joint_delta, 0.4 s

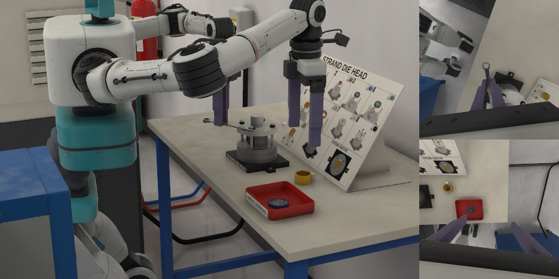R joints 111 56 -94 89 -78 104 -147, 479 -345 225, 0 0 -100, 0 -100 0, 128. L joints 93 35 -87 113 95 -93 -151, 391 109 118, -1 -1 -100, 76 65 -2, 12. Torso joints 277. Base. Camera 0 -1728 706, 18 93 -32, 98 -20 -2

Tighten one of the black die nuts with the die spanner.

R499500500500499500500500 L496509503474490492364488 B500500500
